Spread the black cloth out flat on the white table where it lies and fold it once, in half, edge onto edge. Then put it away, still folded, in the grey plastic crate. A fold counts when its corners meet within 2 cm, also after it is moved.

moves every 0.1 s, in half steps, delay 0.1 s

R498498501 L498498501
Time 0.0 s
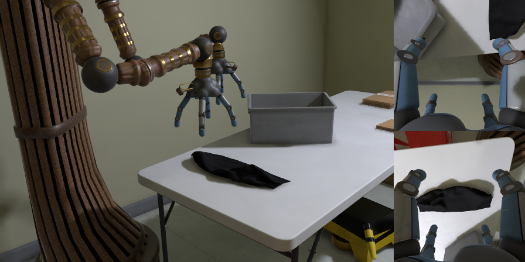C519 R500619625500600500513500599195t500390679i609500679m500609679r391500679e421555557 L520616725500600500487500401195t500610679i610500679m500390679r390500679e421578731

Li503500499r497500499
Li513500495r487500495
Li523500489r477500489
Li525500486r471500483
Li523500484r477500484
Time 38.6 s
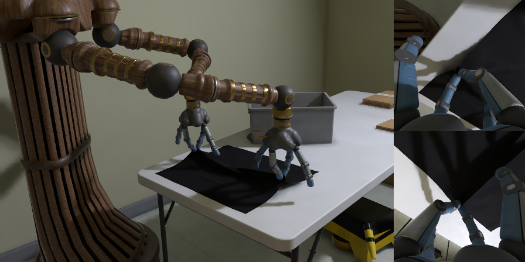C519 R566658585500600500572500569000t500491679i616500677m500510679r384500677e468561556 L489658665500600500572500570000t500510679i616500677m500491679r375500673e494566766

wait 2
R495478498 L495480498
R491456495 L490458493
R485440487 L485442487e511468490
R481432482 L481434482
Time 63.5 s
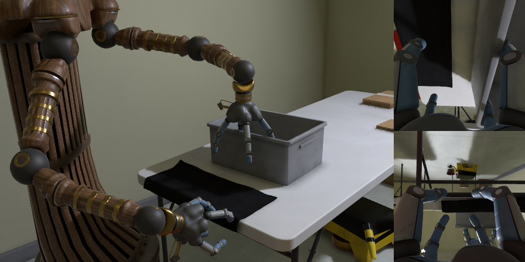C519 R504677536564547561475438574088t500447679i553500679m500554679r447500679e366617533 L535638605500600500498500600195t500609679i610500679m500390679r390500679e497557702

hold
L502496504i496500500m500503500r500499500
L508482512t500501500i491500500m500509500r499500500
L513464518i488500500m500511500
L509442515i488500500m500510500
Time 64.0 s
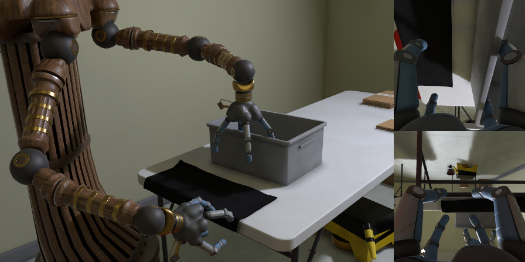C519 R504677536564547561475438574088t500447679i553500679m500554679r447500679e366617533 L536636606500600500498500600193t500609679i603500679m500397680r391500679e497555704

L499426507i488500500m500510499e505464496
R498498501 L484418499501498497500i488500500m500510499e504454498
L467426496503492496500i488500500m500510500e502458495
L444458493505482491500i488500500m500512500
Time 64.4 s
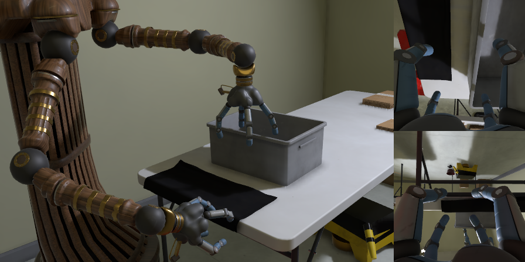C519 R504678536564547561475438574088t500447679i553500679m500554679r447500679e366617533 L535620606502600500496500600180t500610679i588500679m500410679r391500679e499546705

L428490492506474484500i488500500m500512500
L416510491508472483500i488500500m500511500
L411510489508472483500i488500500m500512500e492492468
Re506496495 L408512488509472482500i488500500m500512500
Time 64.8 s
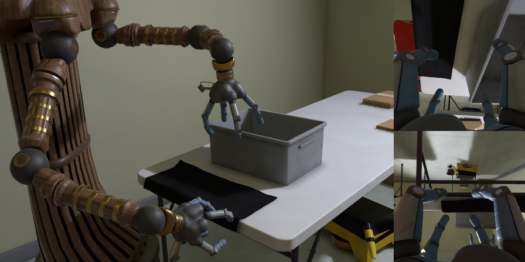C519 R504677536564547561475438574088t500447679i553500679m500554679r447500679e366617533 L522618604511599505479497598168t500610679i576500679m500422679r391500679e499545705

L408510488508470483500i488500500m500512500
L408512488508470483500i488500500m500512500
L409514489508470483500i489500500m500512500
L412514490508472483500i495500500m500511500
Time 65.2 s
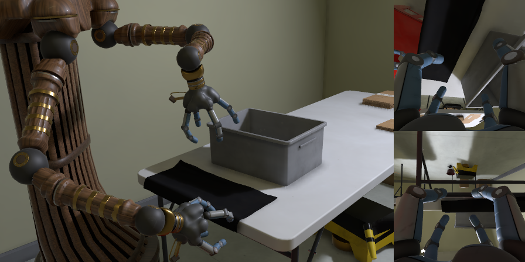C519 R504677536564547561475438574088t500447679i553500679m500554679r447500679e366616533 L499621601524596516455496589153t500610679i560500679m500437679r391500679e495545692

L414518491508472483500i495500500m500505500e466488423
L416524491509470482500t500494500i498500499r501500500e460464419
R499496503e508500498 L420526493507470481500t500482501i488500497m500509497r513500503e455466417
L423530496503474479500t500489500i499500500m500502500r502500500e455482422
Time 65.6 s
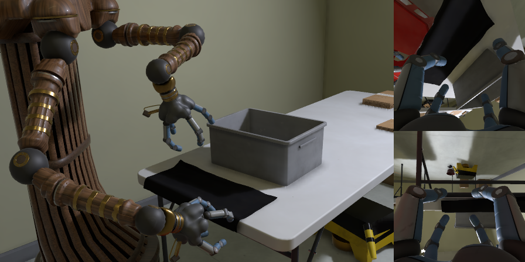C519 R504677536564547561475438574088t500447679i553500679m500554679r447500679e366616533 L483625600532591527437499578145t500609679i555500679m500444679r391500679e489541680

L428534496502478477500t500489499r505500499e447488423
L431540499502478475500t500490499r506500498e446502426
L434544500500480471500t500485500r509500499e441508426
R498498501 L438548500500480471500t500483500r510500499e435508427
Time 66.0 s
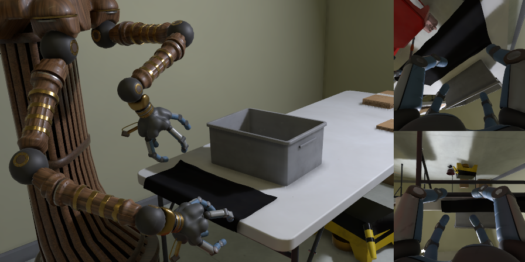C519 R504677536564547561475438574088t500447679i553500679m500554679r447500679e367616533 L466634599544582537424513563123t500589679i553500679m500447679r402500679e475539659

L439552502498480472500t500483500r511500500e434526434
L442554503498480472500t500487500r511500500
L443556505500480471500t500488500r512500500
L443558505500480471500t500488500r512500500
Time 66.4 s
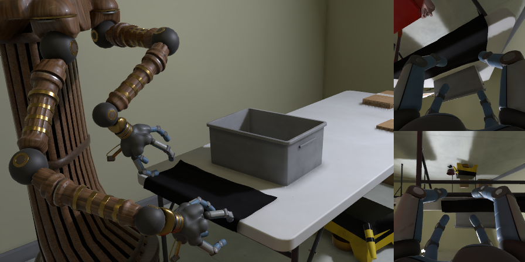C519 R504677536564547561475438574088t500447679i553500679m500554679r447500679e366616533 L454646599555571544419531550103t500570679i553500679m500447679r414500679e460548646

L442558503500482471500t500488500r512500500e415566449
L442558503500482471500t500490500r512500500e407566453
L446556503498482472500r512500500
L456548505499482474500r512500500
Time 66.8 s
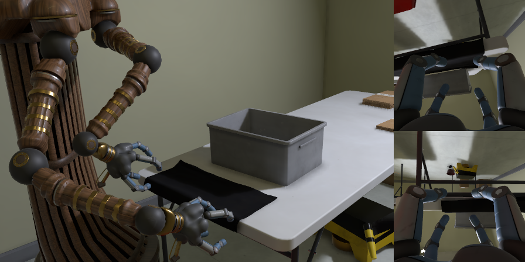C519 R504677536564547561475438574088t500447679i553500679m500554679r447500679e367616533 L443657599561559552421546540091t500557679i553500679m500447679r427500679e445559638

L467538504498484477500r512500500
L475534507498488481500t500499500r512500500
L484536512499494487500t500494498i492500498m500508498r506500499
L500542520499498494500t500499500i501500500m500499500r505500500
